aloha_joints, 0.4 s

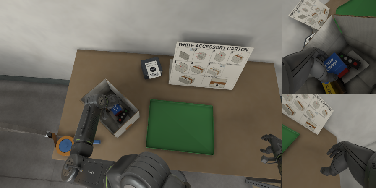R joints 18 27 -32 102 22 -64 16, 523 -138 229, 4 1 -100, 94 34 4, 41, tips 13 12 105, 18 67 105, 3 66 105, -10 66 103, -23 68 92. L joints -41 29 41 89 71 -59 -59, 185 537 127, -17 3 -98, -96 20 18, 42, tips 13 -11 105, 17 -65 105, 4 -65 106, -11 -64 102, -23 -67 92. Torso joints 924. Base. Camera 109 259 1066, 23 22 -95, 68 -73 0
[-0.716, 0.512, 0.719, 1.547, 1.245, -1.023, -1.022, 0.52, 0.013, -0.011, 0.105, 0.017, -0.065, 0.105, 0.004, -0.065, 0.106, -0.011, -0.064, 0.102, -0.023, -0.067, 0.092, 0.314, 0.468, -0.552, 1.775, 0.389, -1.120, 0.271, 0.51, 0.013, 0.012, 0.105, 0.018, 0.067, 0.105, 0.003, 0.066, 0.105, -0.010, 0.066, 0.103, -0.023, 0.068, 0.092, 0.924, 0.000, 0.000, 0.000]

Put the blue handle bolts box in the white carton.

[-0.599, 0.496, 0.630, 1.341, 1.246, -0.936, -1.162, 0.34, 0.013, -0.031, 0.101, 0.018, -0.055, 0.103, 0.004, -0.057, 0.104, -0.010, -0.062, 0.102, -0.022, -0.067, 0.092, 0.313, 0.468, -0.552, 1.775, 0.390, -1.119, 0.271, 0.52, 0.013, 0.012, 0.105, 0.018, 0.066, 0.105, 0.003, 0.066, 0.105, -0.010, 0.066, 0.103, -0.023, 0.068, 0.092, 0.924, 0.000, 0.000, 0.000]
